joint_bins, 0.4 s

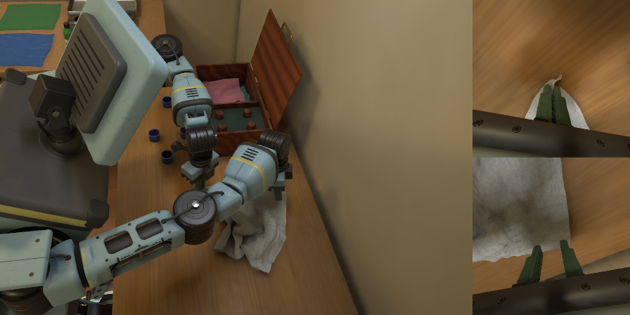R joints 121 -13 -86 33 -106 85 -116, 673 41 50, 20 -7 -98, 30 95 -1, 30. L joints 134 32 -107 117 94 -76 30, 439 111 30, -1 0 -100, 80 60 -1, 2. Torso joints 310. Base. Camera 356 -593 959, 17 65 -74, 98 -18 7

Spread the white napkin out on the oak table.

118 132 115 144 112 110 147 69 128 128 128 128 128 128 128 7 128 128 128 128
